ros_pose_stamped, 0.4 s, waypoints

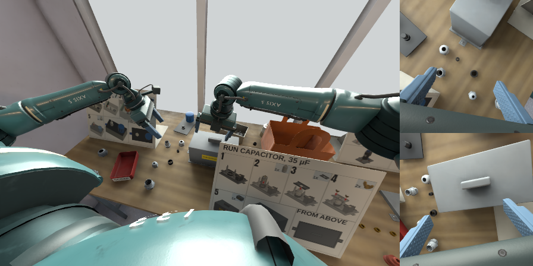R 474 120 1053, 15 20 -97, 15 -97 -18, 110. L 432 334 1054, 19 -37 -91, -89 -46 0, 90. Base. Head 21 44. Camera 106 30 1419, 67 26 -69, 36 -93 0
right_pose: {position: {x: 0.4740, y: 0.1195, z: 1.0535}, orientation: {x: -0.990, y: -0.067, z: -0.082, w: 0.096}}
right_gripper: {position: 0.1100}
left_pose: {position: {x: 0.4318, y: 0.3335, z: 1.0535}, orientation: {x: 0.834, y: -0.510, z: 0.182, w: 0.109}}
left_gripper: {position: 0.0900}
base: {forward: 0.0000, left: 0.0000, turn_left: 0.000}
head: {pan: 0.365, tilt: 0.768}

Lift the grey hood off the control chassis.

right_pose: {position: {x: 0.5010, y: 0.1095, z: 1.0320}, orientation: {x: -0.987, y: -0.060, z: -0.151, w: 0.013}}
left_pose: {position: {x: 0.4317, y: 0.3333, z: 1.0533}, orientation: {x: 0.834, y: -0.510, z: 0.182, w: 0.109}}
base: {forward: -0.0001, left: 0.0000, turn_left: 0.000}
